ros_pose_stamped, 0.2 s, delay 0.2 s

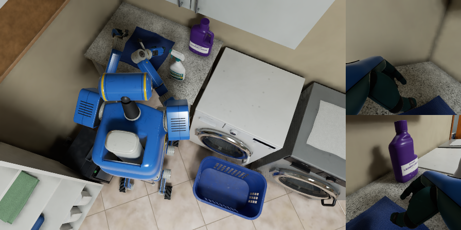R 635 -12 972, 75 7 -66, 9 -100 0, 22, tips 15 21 124, 15 72 125, 6 44 75. L 718 251 972, 69 -30 -66, -40 -92 0, 22, tips 15 -21 125, 15 -72 125, 6 -44 74. Base. Camera -306 -240 2282, 34 5 -94, 15 -99 1
right_pose: {position: {x: 0.6349, y: -0.0116, z: 0.9718}, orientation: {x: -0.910, y: -0.041, z: -0.412, w: 0.019}}
right_gripper: {position: 0.0216}
right_thumb: {thumb_x: 0.0149, thumb_y: 0.0213, thumb_z: 0.1242}
right_index: {index_x: 0.0153, index_y: 0.0722, index_z: 0.1254}
right_middle: {middle_x: 0.0064, middle_y: 0.0435, middle_z: 0.0745}
left_pose: {position: {x: 0.7182, y: 0.2505, z: 0.9723}, orientation: {x: 0.891, y: -0.187, z: 0.405, w: 0.085}}
left_gripper: {position: 0.0220}
left_thumb: {thumb_x: 0.0148, thumb_y: -0.0210, thumb_z: 0.1246}
left_index: {index_x: 0.0153, index_y: -0.0722, index_z: 0.1255}
left_middle: {middle_x: 0.0062, middle_y: -0.0437, middle_z: 0.0744}
base: {forward: 0.0000, left: 0.0000, turn_left: 0.000}

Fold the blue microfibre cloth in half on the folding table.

right_pose: {position: {x: 0.6443, y: -0.0173, z: 0.9645}, orientation: {x: -0.911, y: -0.033, z: -0.411, w: 0.014}}
right_gripper: {position: 0.0222}
right_thumb: {thumb_x: 0.0148, thumb_y: 0.0207, thumb_z: 0.1247}
right_index: {index_x: 0.0153, index_y: 0.0725, index_z: 0.1255}
right_middle: {middle_x: 0.0065, middle_y: 0.0436, middle_z: 0.0748}
left_pose: {position: {x: 0.7281, y: 0.2464, z: 0.9645}, orientation: {x: 0.892, y: -0.189, z: 0.403, w: 0.086}}
left_gripper: {position: 0.0221}
left_thumb: {thumb_x: 0.0145, thumb_y: -0.0213, thumb_z: 0.1249}
left_index: {index_x: 0.0149, index_y: -0.0730, index_z: 0.1257}
left_middle: {middle_x: 0.0062, middle_y: -0.0437, middle_z: 0.0738}
base: {forward: -0.0001, left: 0.0000, turn_left: 0.000}
